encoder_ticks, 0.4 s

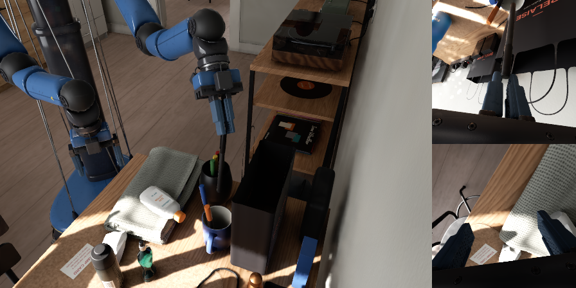R joints -28 35 67 0 -102 28, 571 48 148, 0 0 -100, 0 100 0, 94. L joints 13 47 72 13 -81 -9, 793 329 343, 64 -8 -76, 0 99 -10, 10. Torso joints 701. Camera 1312 104 762, -72 28 -63, 37 93 -1
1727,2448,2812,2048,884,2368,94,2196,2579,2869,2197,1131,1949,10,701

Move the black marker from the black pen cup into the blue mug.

1727,2448,2813,2048,883,2369,94,2185,2558,2811,2173,1232,2011,0,701
